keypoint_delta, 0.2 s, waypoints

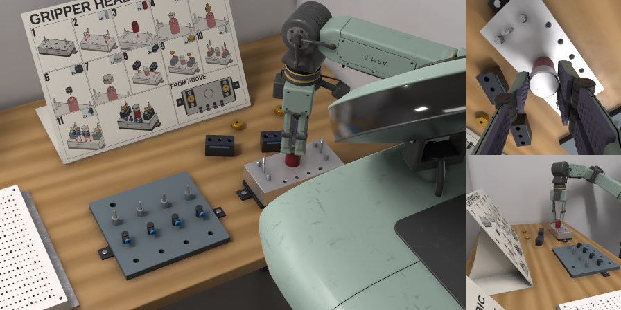R 142 963 1082, 0 100 0, -20 0 -98, 30. Base. Camera 1070, 2 68 73, 100 -3 0

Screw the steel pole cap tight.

R499499500502501510498501490 B500500500
